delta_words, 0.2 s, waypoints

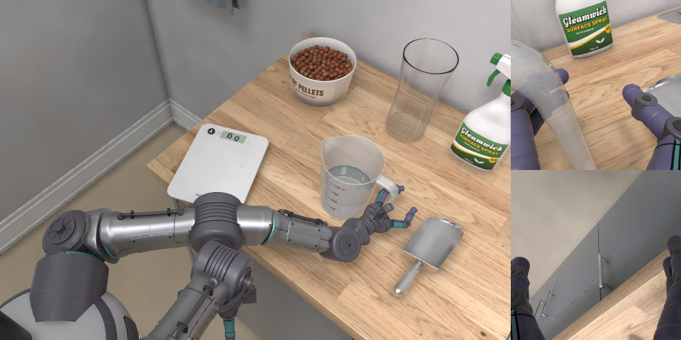R -52 716 241, 0 100 0, -7 0 100, 83, tips 0 -50 96, 8 49 97, -8 49 97. L 273 751 473, 82 9 57, 52 31 -80, 34, tips 0 23 96, 8 -22 97, -8 -22 97. Camera 838, -1 81 59, 100 2 0

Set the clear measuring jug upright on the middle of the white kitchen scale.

R right 0 L up 1 away 1 tipaway 2 cw 1 tipleft 1 close 9t500495500i500505500m500505500
